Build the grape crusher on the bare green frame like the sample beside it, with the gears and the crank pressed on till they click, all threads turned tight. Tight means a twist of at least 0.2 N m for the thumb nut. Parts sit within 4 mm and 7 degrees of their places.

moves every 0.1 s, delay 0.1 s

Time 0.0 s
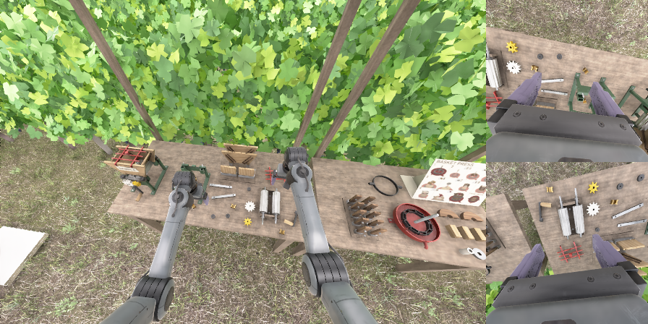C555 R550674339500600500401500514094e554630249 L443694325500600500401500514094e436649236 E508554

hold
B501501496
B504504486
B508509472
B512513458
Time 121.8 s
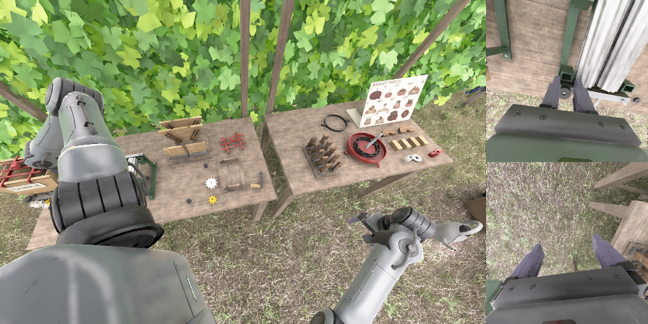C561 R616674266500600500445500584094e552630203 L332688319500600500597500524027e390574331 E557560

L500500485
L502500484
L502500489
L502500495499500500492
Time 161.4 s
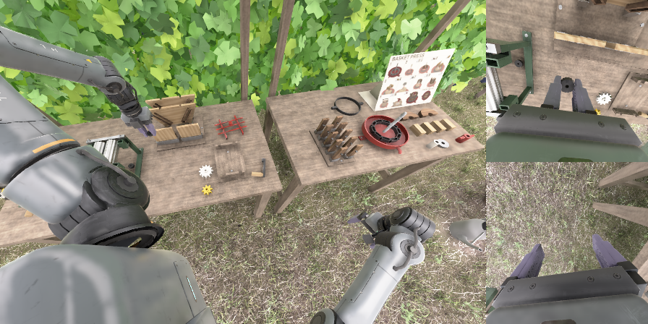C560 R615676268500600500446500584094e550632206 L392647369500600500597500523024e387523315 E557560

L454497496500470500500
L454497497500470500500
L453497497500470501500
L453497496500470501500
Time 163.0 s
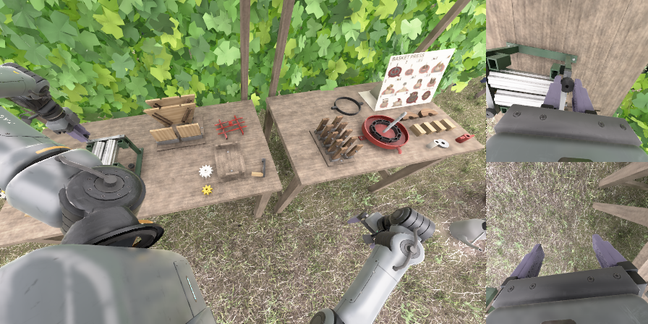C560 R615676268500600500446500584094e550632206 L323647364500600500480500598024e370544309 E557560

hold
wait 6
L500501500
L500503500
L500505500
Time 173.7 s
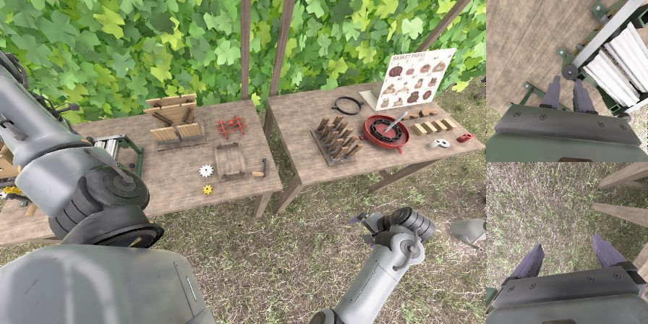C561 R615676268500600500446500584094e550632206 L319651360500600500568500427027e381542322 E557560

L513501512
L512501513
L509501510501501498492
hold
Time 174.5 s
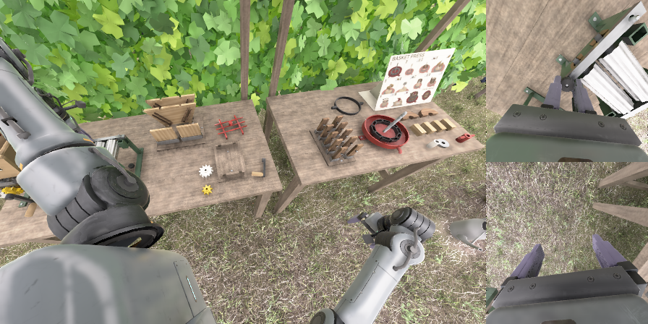C561 R615676268500600500446500584094e550632206 L323651364500600500568500426024e383542324 E557560

L500500500500503500493
L500500500500518500504
L500500500500534500500
L500500500500541500500
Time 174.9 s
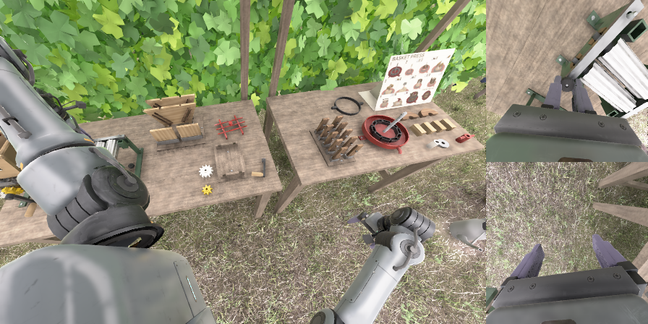C560 R615676268500600500446500584094e550632206 L323651364500600500565500424024e383542325 E557560

L500500500500539500500
L500500500500525500500
hold
hold
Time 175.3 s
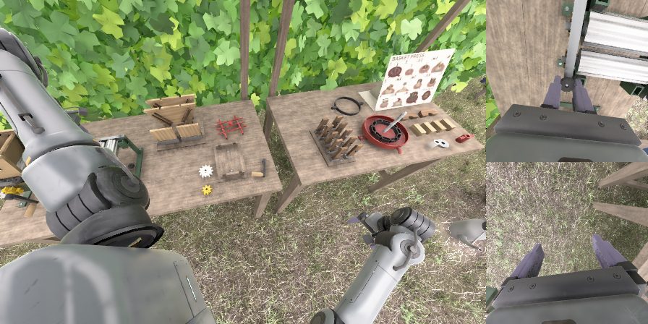C560 R615676268500600500446500584094e550632206 L323651364500600500517500401025e385544328 E557560

hold
hold
L500500500500502500510
L500500500500501500507
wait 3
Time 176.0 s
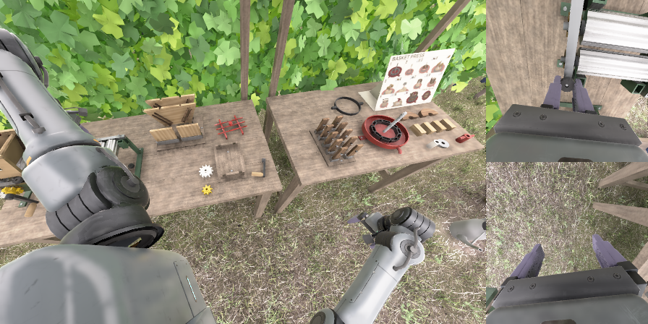C560 R615676268500600500446500584094e550632206 L323651364500600500513500401025e385544328 E557560

hold
hold
hold
L507493498499500502500
L516487497499500504500e521475506
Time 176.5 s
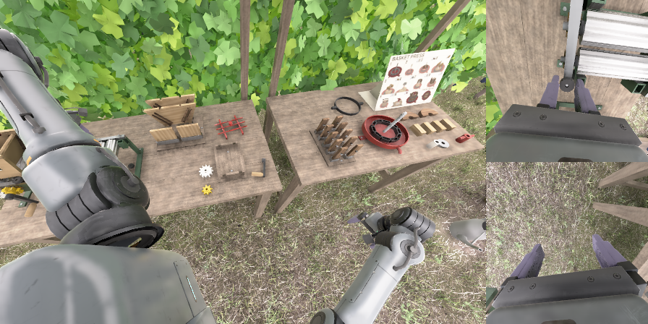C560 R615676268500600500446500584094e550632206 L323651364500600500513500401032e385544328 E557560

L529490495499499508500e532465507
L541497492499498511503e543464510
L549500490498498512500e549468512
L552500489497499513500e549473509
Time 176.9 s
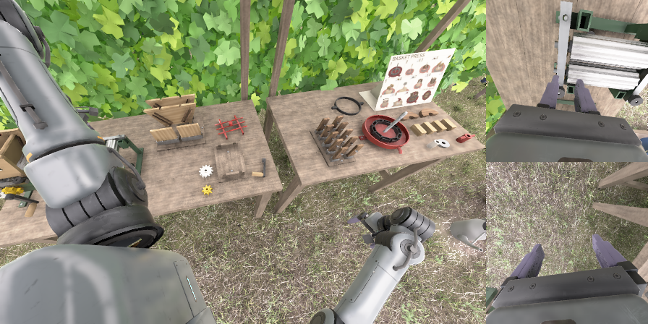C560 R615676268500600500446500584094e550632206 L335647362488599499514501401032e399531331 E557560

L552500489497499513500e548478507
L552502489497498513500
L546513490497498515500
L537527491497498516500
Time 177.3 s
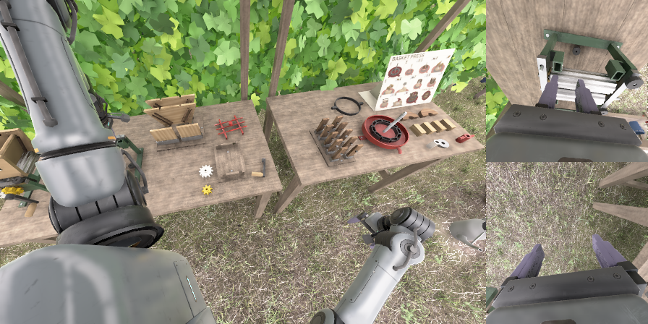C560 R615676268500600500446500584094e550632206 L357647357469595495517500401035e420521335 E557560

L522540494497498515500
L508548497497498514503
L498546498498498511500
L493538498499499507500
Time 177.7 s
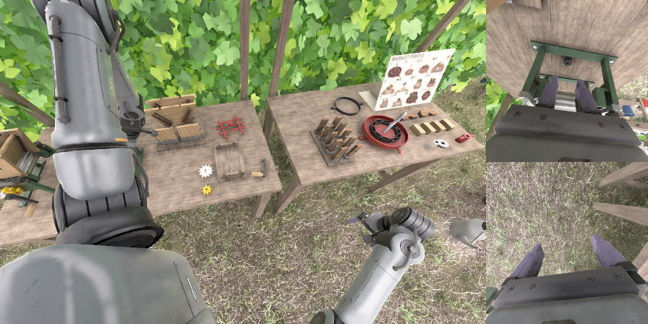C560 R615676268500600500446500584094e550632206 L367663354448585490519500402035e427534344 E557560

L488530498499500503500
L484525497500500501500
L484521497
L485518497
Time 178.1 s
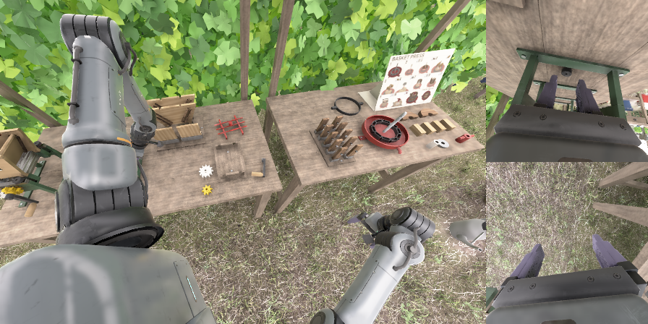C560 R615676268500600500446500584094e550632206 L362678353442581488521500402038e421549349 E557560

L491512498
L497505499
hold
hold
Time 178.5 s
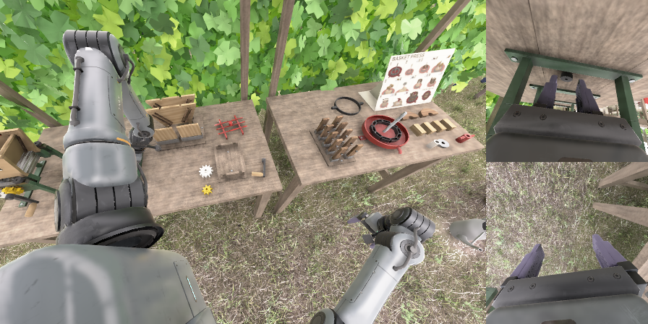C561 R615676268500600500446500584094e550632206 L358683352442581488520500402038e417554349 E557560

hold
hold
hold
L495506499
L490511498
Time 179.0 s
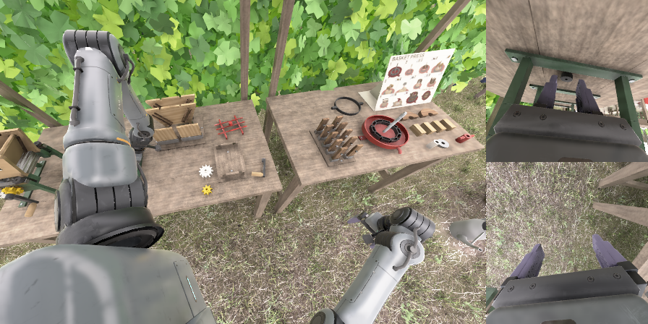C560 R615676268500600500446500584094e550632206 L358683352442581488520500402038e417554349 E557560

L489512497
L491511498
L495507500
L498502500
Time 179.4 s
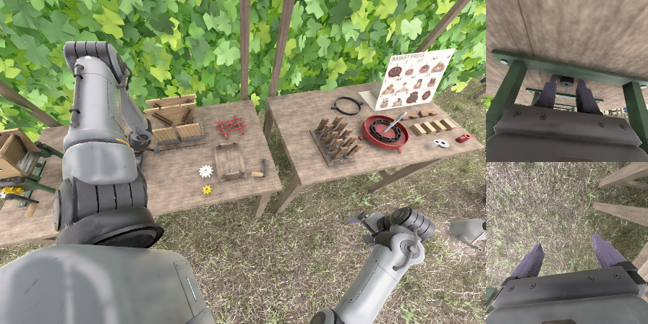C561 R615676268500600500446500584094e550632206 L354688351442581488521500402038e413559349 E557560

L500499501500501500500
L500500500500501500462
L500500500
hold
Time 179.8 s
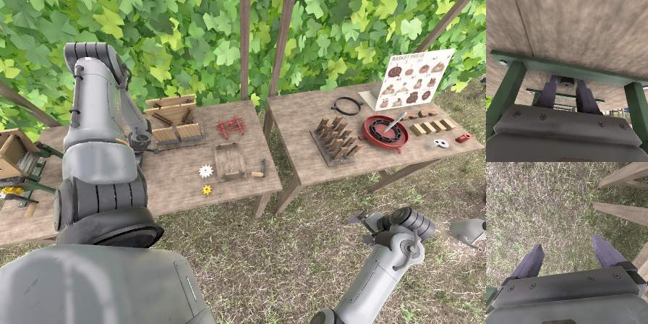C560 R615676268500600500446500584094e550632206 L354688351442581489520500402038e412560348 E557560

hold
hold
hold
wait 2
L506493501
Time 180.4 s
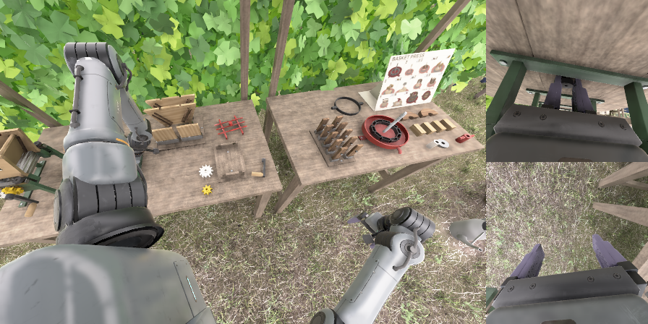C560 R615676268500600500446500584094e550632206 L354688351442581489520500402023e412559348 E557560

L513485502
L516481504
L515481503
L515481503e519483501
